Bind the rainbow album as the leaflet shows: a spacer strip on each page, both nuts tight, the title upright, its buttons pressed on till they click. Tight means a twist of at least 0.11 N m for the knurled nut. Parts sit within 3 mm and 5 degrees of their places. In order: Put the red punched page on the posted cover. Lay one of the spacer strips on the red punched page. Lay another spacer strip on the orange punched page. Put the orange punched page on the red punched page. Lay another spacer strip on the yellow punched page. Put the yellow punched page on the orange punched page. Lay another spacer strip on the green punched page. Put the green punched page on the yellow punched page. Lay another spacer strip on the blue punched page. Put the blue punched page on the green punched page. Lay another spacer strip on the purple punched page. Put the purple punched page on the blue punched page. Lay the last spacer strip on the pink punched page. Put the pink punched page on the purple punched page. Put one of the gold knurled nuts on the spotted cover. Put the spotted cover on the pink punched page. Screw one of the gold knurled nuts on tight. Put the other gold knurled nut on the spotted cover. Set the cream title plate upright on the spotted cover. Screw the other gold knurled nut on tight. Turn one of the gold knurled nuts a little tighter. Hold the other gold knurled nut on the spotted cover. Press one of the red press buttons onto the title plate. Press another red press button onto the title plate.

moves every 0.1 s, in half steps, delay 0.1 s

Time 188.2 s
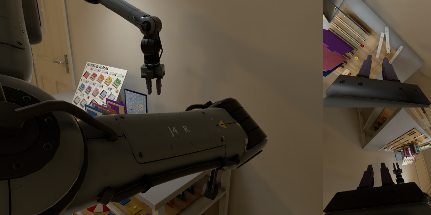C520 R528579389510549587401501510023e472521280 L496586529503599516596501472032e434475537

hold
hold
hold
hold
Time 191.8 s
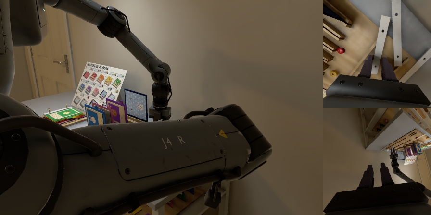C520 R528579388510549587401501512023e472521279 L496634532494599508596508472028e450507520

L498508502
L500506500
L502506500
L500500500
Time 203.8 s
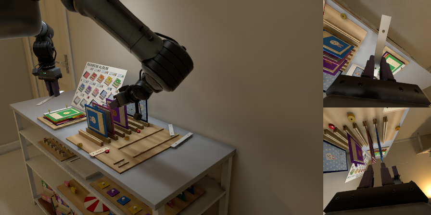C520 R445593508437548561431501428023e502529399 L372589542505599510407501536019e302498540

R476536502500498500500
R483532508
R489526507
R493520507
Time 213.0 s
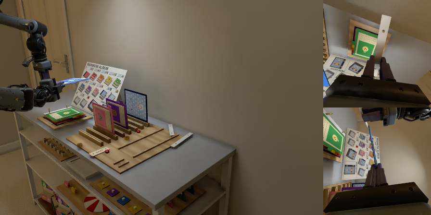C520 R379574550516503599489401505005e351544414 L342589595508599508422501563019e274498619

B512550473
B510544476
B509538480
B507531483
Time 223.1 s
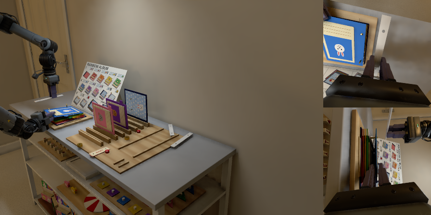C520 R354622573527505596488401508013e330555459 L339614614502600500430501571019e279510638

R487500485 L519506490
R488500483 L529510485502498502500
R488500481500500500504 L535512483
R488500481 L536512481500500502500
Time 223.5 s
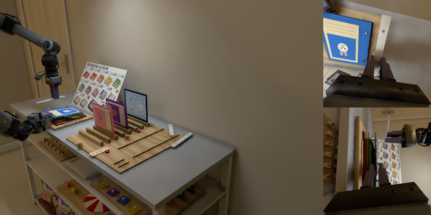C520 R351623568527505596488401508013e328554456 L345616611501600501429500571019e285512635

R488500483 L533510483500500502500
R491500487 L531510485
R493502489500500500504 L527512488502500502500
L517514492
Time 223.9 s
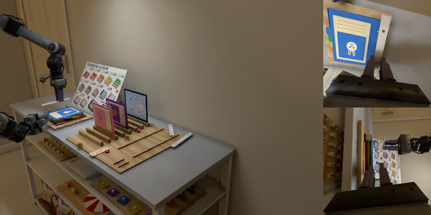C520 R349623565527505596488401508018e327553454 L351618608499600501429499571019e293515630

R500500498500500500497 L510514495
L504514498
L502514500
L502510498
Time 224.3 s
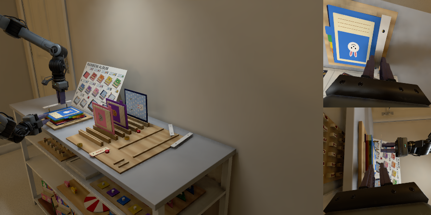C520 R349623565527505596488401508015e327553453 L353622607499600501429498571019e295516628

L500506498
L500504500
hold
hold
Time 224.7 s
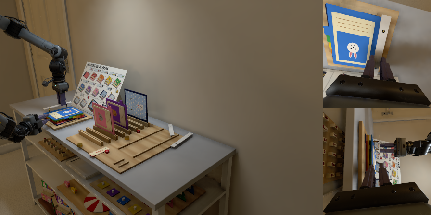C520 R349623565527505596488401508015e327553453 L353623607499600501429498571019e295517628

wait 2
L498502500
hold
L496504500
L498506500
L500506500
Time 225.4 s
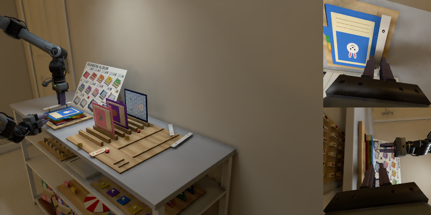C520 R349623565527505596488401508015e327553453 L353623607499600501429498571019e295517628

L502504500
L500502500
hold
hold
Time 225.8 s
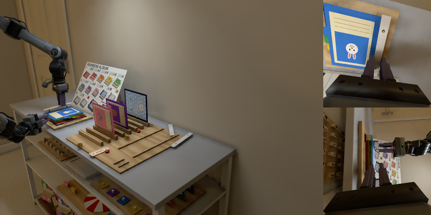C520 R349623565527505596488401508015e327553453 L352624607499600501429498571019e295517627

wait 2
L500502502498498500500
hold
L502502502
L502504500
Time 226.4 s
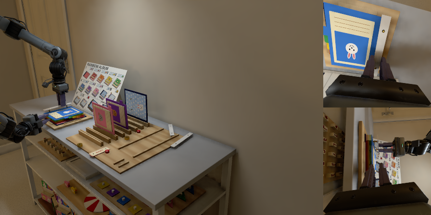C520 R349623565527505596488401508015e327553453 L353624607499600500429499570019e295518627

L500508500
L500508500
L500506500
L500506500
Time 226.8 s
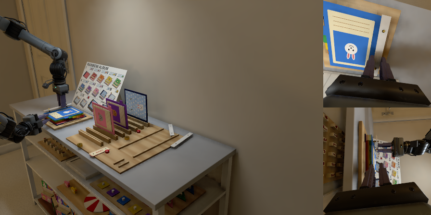C520 R349623565527505596488401508015e327553453 L353626607499600500429499570019e295518627

L500508500e506498499
L500510500
L500508500
L500508498
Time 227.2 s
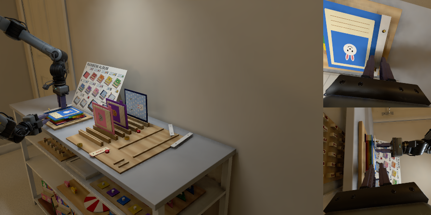C520 R349623565527505596488401508015e327553453 L353628607499600501429499570019e296519626

L500508500
L500508500
hold
hold
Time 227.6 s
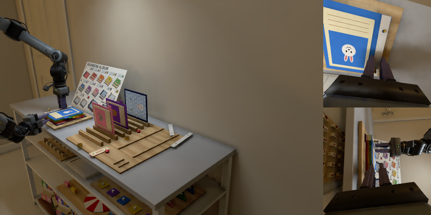C520 R349623565527505596488401508015e327553453 L353629607499600501429499570019e296519625

hold
R504486496497496492500 L500502500500500500514
R507470491497490486504 L500498500500500500509
R513462485496488482500 L500488500
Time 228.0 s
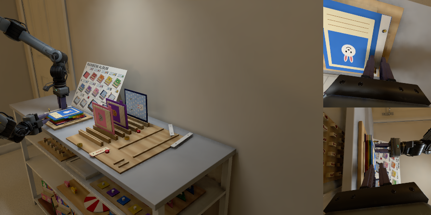C520 R349621564525505597484402509015e328552449 L353629607499600501429499570019e296519626

R515458485496488478500 L498476500
R515450487494486476500 L500466500500502500500
R515446485494484476500e545480444 L497464506500504500500
R517444485494484474500 L493462509500508500500
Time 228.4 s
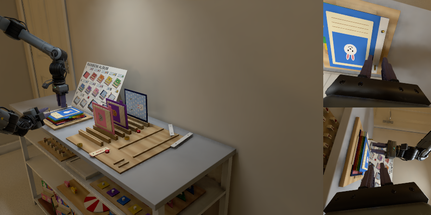C520 R352611561516506599467406511019e336549438 L352624607499600501430499571028e295516629

R519446484494484472500 L489462513500512502500
R521446486496484472500 L482468522500518502500
R525446488496484472505 L474474528500522504504
R529448491494482474500 L469476535498526504500
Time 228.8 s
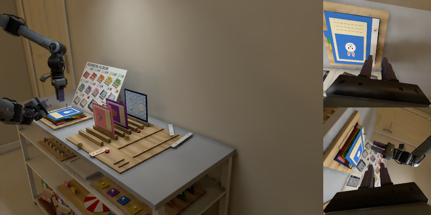C520 R356599558505508600447416510019e347543428 L349616611498600501438498578028e291511633

R536452493494482474500 L469478537498528504500e476468526
R544458496494484472500 L467480541500530504500
R546464498494484472500 L467480541500532504500
R548466500496484472500 L465480539500532504500
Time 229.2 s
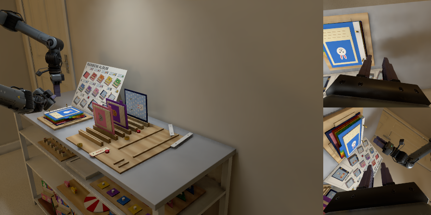C520 R364589556494514599430429506024e362537423 L342611620496600501457497590032e285505639

R548468502494484474500 L467480539500532504500
R550468502494484474500 L467482539498532504500
R552468502494484472500 L469482539498532502503
R552468502494482472503 L469482539500530502500
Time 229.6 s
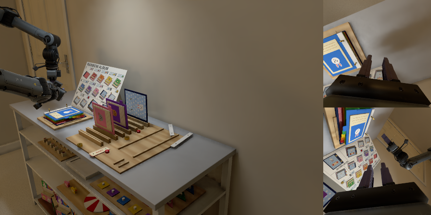C520 R375582556485521597416446499024e376531422 L335607629493600502481496598032e278500643

R552468502494482474500 L469482541500530504500
R552472504494484474500 L471482539500532504500e479470512
R553480506494484474500 L467482539500532504496
R553490508494484472503 L465480541500530504500
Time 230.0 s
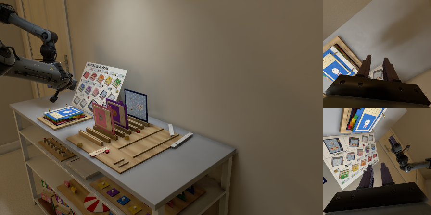C520 R387576556478529593407464489027e389524425 L328602638492600504506496600035e272494646

R553496509494484472496 L467482539500530504500
R551504510494484474500 L467480539500532504500
R551508510494484474500 L465478541500532504500
R547508512494484474506 L465480541498530504500
